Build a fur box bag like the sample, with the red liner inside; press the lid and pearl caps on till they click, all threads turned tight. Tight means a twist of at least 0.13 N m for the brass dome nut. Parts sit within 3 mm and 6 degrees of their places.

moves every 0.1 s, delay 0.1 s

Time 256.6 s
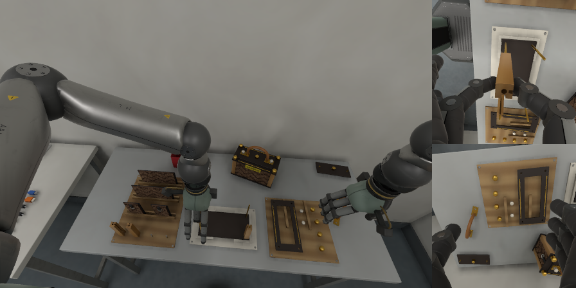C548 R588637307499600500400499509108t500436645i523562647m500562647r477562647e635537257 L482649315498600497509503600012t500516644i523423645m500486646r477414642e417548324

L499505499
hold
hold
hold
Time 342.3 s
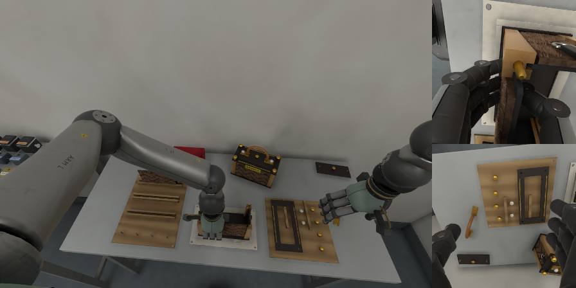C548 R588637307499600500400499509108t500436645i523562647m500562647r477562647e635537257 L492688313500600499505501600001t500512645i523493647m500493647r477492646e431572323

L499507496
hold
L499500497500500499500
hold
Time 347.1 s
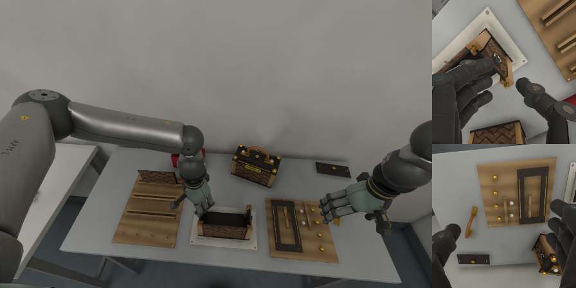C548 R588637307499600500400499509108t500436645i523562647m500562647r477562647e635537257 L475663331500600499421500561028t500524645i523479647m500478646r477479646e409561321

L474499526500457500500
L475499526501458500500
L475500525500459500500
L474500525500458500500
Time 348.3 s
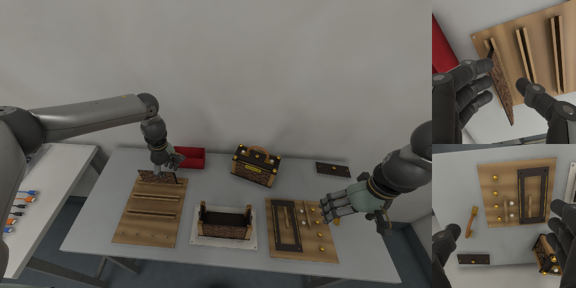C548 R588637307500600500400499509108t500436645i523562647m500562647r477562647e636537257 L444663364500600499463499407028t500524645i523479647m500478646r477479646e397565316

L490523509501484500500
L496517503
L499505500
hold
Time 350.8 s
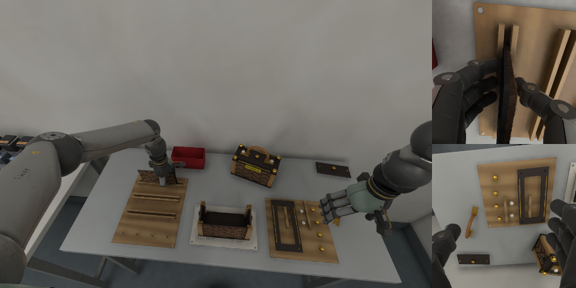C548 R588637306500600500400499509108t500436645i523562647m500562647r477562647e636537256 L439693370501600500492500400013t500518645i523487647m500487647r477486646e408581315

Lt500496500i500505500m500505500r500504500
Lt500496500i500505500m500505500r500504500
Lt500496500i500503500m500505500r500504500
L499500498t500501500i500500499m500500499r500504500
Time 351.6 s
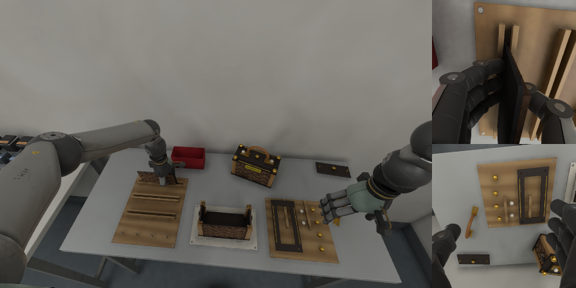C548 R588637306500600500400499509108t500436645i523562647m500562647r477562647e636537256 L439693370501600500492500400004t500514645i523492647m500492646r477492646e408581315

Lt500472484i500516492m500516492r500514493
Lt500474485i500517492m500517492
hold
hold
L499484498
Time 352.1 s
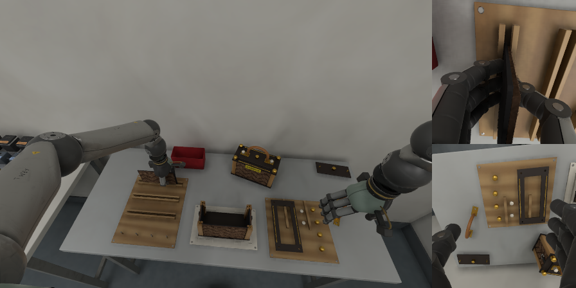C548 R588637306500600500400499509108t500436645i523562647m500562647r477562647e636537256 L439693370501600500492500400002t500512644i523492647m500492647r477492646e408581315

L499468498
L499452498
L500442498500501500500
L502437498500504500500e487466504
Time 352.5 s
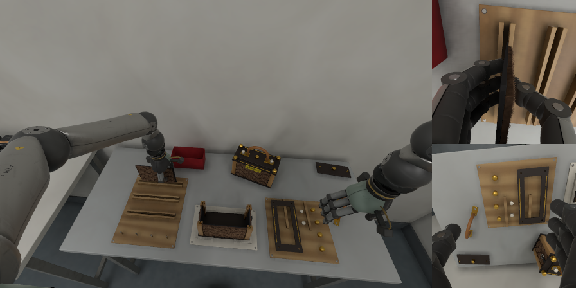C548 R588637306499600500400499509108t500436645i523562647m500562647r477562647e636537256 L439681369501600500492500400001t500512644i523493647m500493647r477492646e402575315

L506442495499510500500e493464505
L514457490499523501500e501468507
L522476484498536501500e510473509
L525490482498542501500e515478509
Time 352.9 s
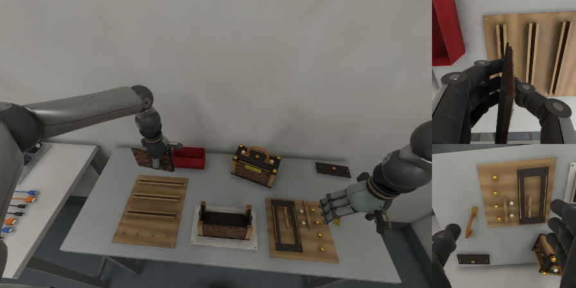C548 R588637307500600500400500509108t500436645i523562647m500562647r477562647e636537257 L442658367500600500474500403001t500512644i523493647m500493647r477492646e397560316

L526496482498543501500e517486508
L526500480498543501500e518492508
L526500480499543501500
L525499481499542501500
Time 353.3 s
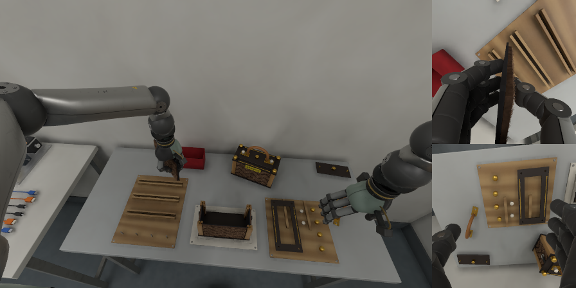C548 R588637306500600500400500509108t500436645i523562647m500562647r477562647e635537257 L454656359498600498421497439001t500512644i523493647m500493647r477492646e403553320

L526499481499543501500
L526499481500543501500
L525499481500543501500e521491507
L525499481500543501500
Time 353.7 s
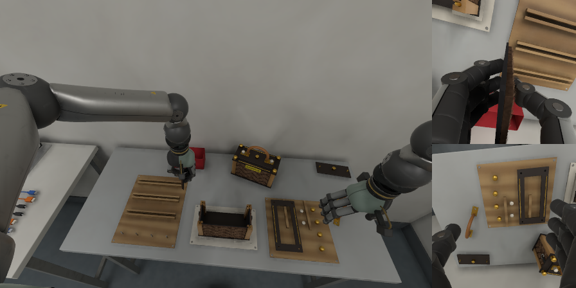C548 R588637306499600500400499509108t500436645i523562647m500562647r477562647e635537256 L466656351495600500400495507001t500512644i523493647m500493647r477492646e412550323

L525499480500543501500
L524500480501542501500
L525499481501543501500
L525499481501543501500
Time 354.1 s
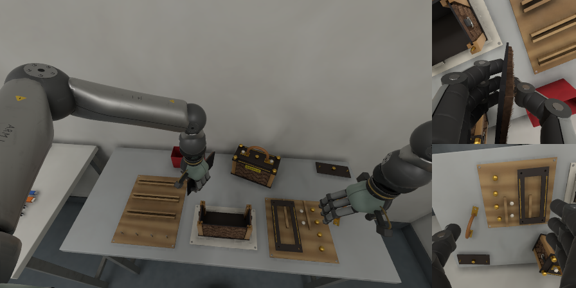C548 R588637306499600500400499509108t500436645i523562647m500562647r477562647e635537257 L476656344494600504420493560001t500512644i523493647m500493647r477492646e419548325

L524499481501543501500
L524499481501542500500
L524500481502542500500
L518508486502532500500t500475486r500515492
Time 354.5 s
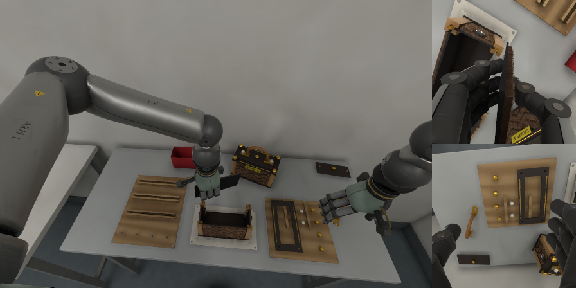C548 R588637307499600500400499509108t500436645i523562647m500562647r477562647e635537257 L488656336497600508474491596001t500512644i523493647m500493647r477492646e428546326

L511515490501521500500
L504512495500510499500
L500504498
hold
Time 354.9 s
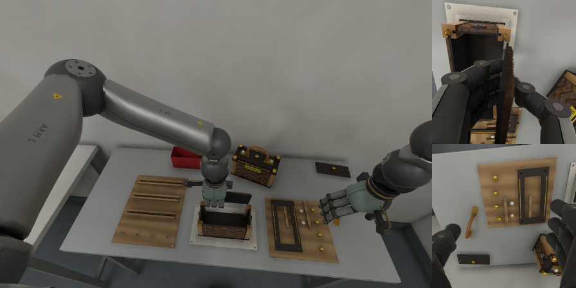C548 R588637307499600500400499509108t500436645i523562647m500562647r477562647e635537257 L494660332500599511508490599001t500512644i523493647m500493647r477492646e432547327

hold
L498503498
L498508498501499500500
L499509498
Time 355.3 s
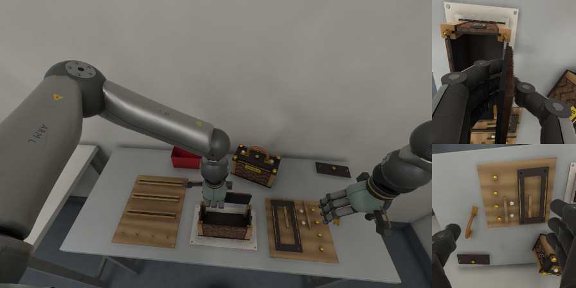C548 R588637307499600500400499509108t500436645i523562647m500562647r477562647e635537257 L494661332500599510508490599001t500512644i523493647m500493647r477492646e433548327

L499506499
L499503499
L499502499
hold
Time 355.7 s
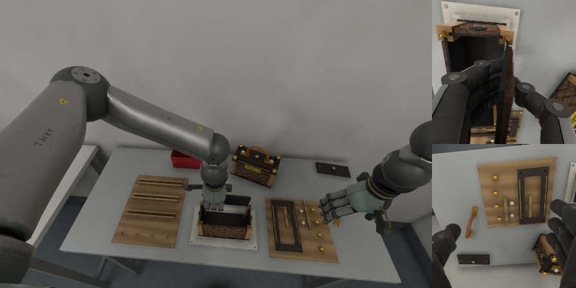C548 R588637307499600500400499509108t500436645i523562647m500562647r477562647e635537257 L493665331500599511507489599001t500512644i523493647m500493647r477492646e433550326

hold
hold
hold
L499499498500501500500
L498499497
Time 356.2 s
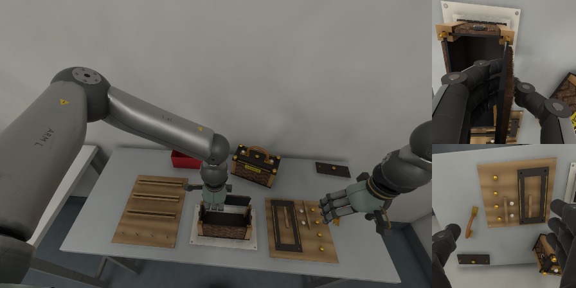C548 R588637307499600500400499509108t500436645i523562647m500562647r477562647e635537257 L493665331500599511507489599001t500512644i523493647m500493647r477492646e433551327

L498500496500501500500
L499500495500502500500
L499500495
L499499498496501501500
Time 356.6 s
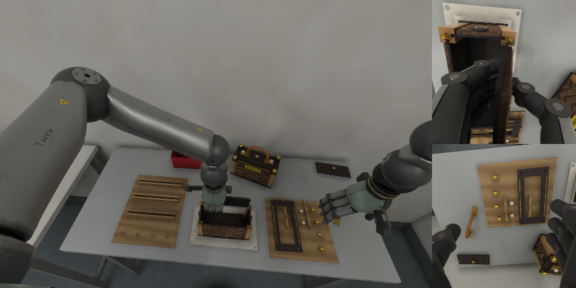C548 R588637307499600500400499509108t500436645i523562647m500562647r477562647e635537257 L493665330500599511509489599001t500512644i523492647m500493647r477493646e433551326

L499500501492500501500
L500501505491499500500
L499501506491499500500t500476487i500518491
L499500504
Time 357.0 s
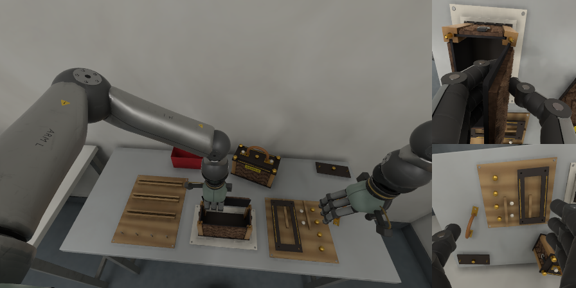C548 R588637307499600500400499509108t500436645i523562647m500562647r477562647e635537257 L493665331499600502509498600001t500511644i523492647m500492647r477492646e433551327

hold
L499499499500500500500
hold
hold
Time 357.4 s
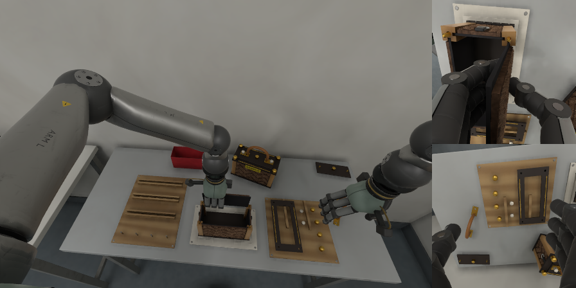C548 R588637306499600500400499509108t500436645i523562647m500562647r477562647e635537257 L494666332499600497509503600001t500511644i523492647m500492647r477492646e434552326

L499501500498500500500
L499503501496500500500
L499504501495500501500
L499504501495501501500
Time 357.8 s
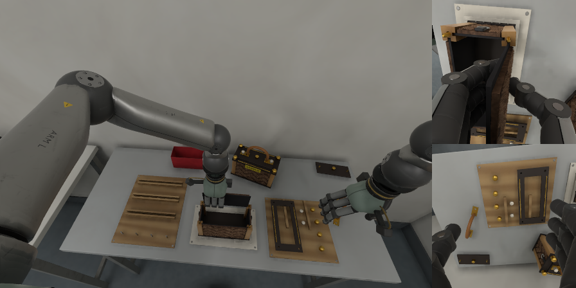C548 R588637307499600500400499509108t500436645i523562647m500562647r477562647e635537257 L494667333499600493509507599001t500511644i523492647m500492647r477492646e435553327

L500505501496501501500
L499510500496500500500
L499524500497500500500e510515498
L499537500e514523497
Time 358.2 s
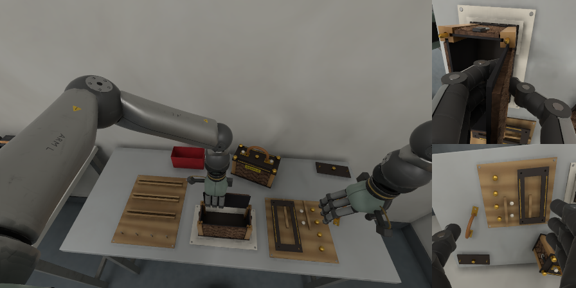C548 R588637307499600500400499509108t500436645i523562647m500562647r477562647e635537257 L494669333497599487509513599001t500511644i523492647m500492647r477492646e437555326

L499540499
L499538499t500477488
L499528501501499500500
L499516502
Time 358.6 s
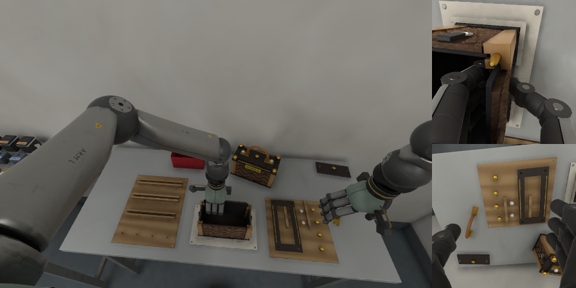C548 R588637306499600500400499509108t500436645i523562647m500562647r477562647e635537257 L494688333497599486509515598001t500511644i523492647m500492647r477492646e443568324

L499507502
L499502501
hold
hold
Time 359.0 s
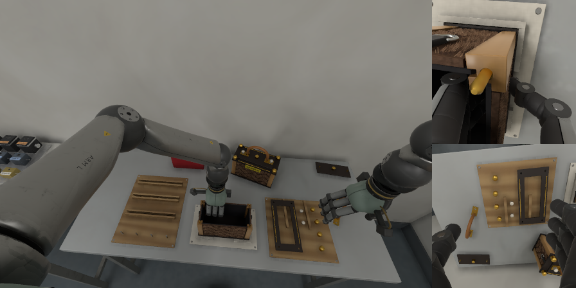C548 R588637307499600500400499509108t500436645i523562647m500562647r477562647e635537257 L494691334497599486509514599001t500511644i523492647m500492647r477492646e444570324

L499500500
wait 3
Lt500480491i500516492m500515493r500513494
Lt500492496i500507497m500507497r500506497
Lt500501500i500499500m500499500r500499500
hold
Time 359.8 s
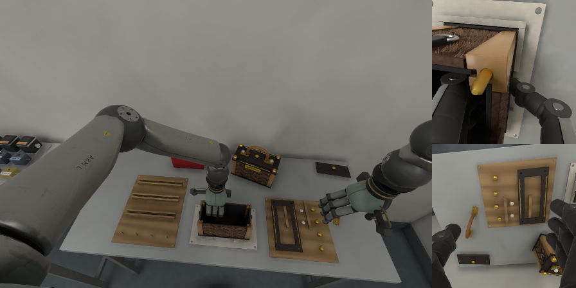C548 R588637307499600500400499509108t500436645i523562647m500562647r477562647e635537257 L494691334497599486508514599002t500512644i523491647m500492647r477492646e444570324

Lt500501500
Lt500501500i500500499m500500499r500500499
Lt500502500i500499499m500499499r500499499
Lt500507500i500493499m500493499r500493499
L499499499t500512500i500487499m500487499r500488500
Lt500510501i500489500m500489500r500490501
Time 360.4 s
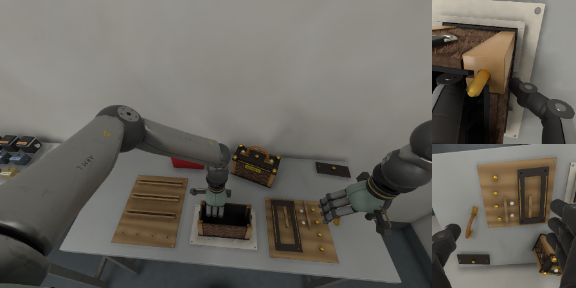C548 R588637307499600500400499509108t500436645i523562647m500562647r477562647e635537257 L494691334497599486508514599009t500515644i523488647m500488646r477488645e444570324

Lt500505501i500494500m500494500
Lt500501501i500499500m500499501r500498501
hold
hold
hold
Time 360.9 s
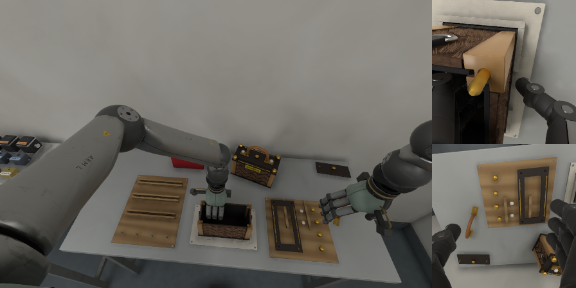C548 R588637307499600500400499509108t500436645i523562647m500562647r477562647e635537257 L494691334497599486509514599027t500523645i523478646m500478647r477478647e444570324

L499488501
L499475501502500499500
L499462499505500499500
L498455496508500499500
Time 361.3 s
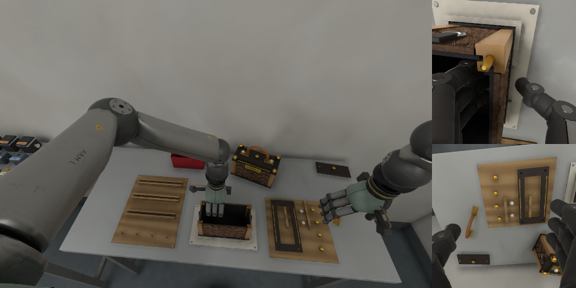C548 R588637306499600500400499509108t500436645i523562647m500562647r477562647e635537257 L494684334498599489509512599027t500523645i523478646m500479647r477478647e441566325

L498457495508500498500
L499466495506500498500
L498482497
L499494499501500500500
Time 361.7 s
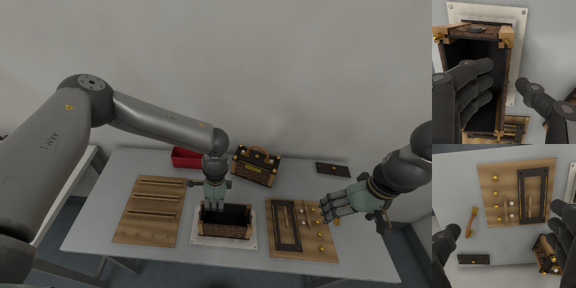C548 R588637307499600500400499509108t500436645i523562647m500562647r477562647e635537257 L494667333500600499509501600027t500523645i523478646m500479647r477478647e434554327

hold
hold
L499490499
L499481499e500485501
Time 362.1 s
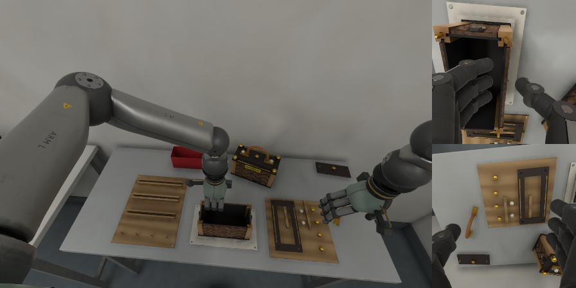C548 R588637306499600500400499509108t500436645i523562647m500562647r477562647e635537257 L494667333500600499509501600027t500523645i523478646m500479647r477478647e433553326

L498486499
hold
L499499499
hold
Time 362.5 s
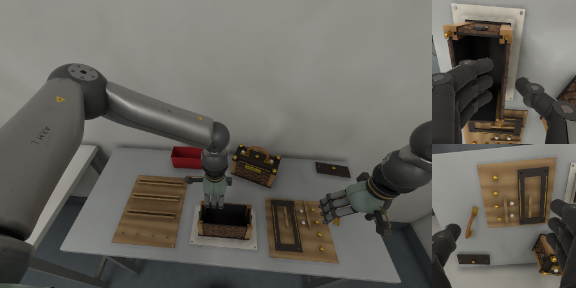C548 R588637307499600500400499509108t500436645i523562647m500562647r477562647e635537257 L494662333500600499509501600027t500523645i523478646m500479647r477478647e433549327

hold
hold
B501501495
B504505481
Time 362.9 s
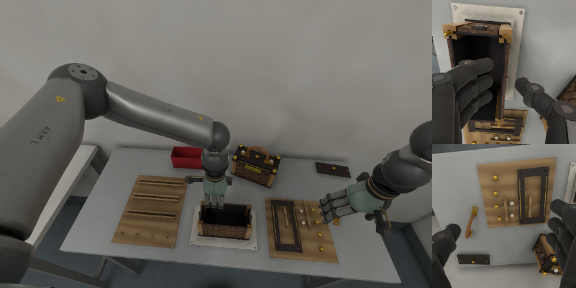C548 R588637307499600500400499509108t500436645i523562647m500562647r477562647e635537257 L494662333500600499509501600027t500523645i523478646m500479647r477478647e433549326

B509510463
B512514450
B514515445
B512513451
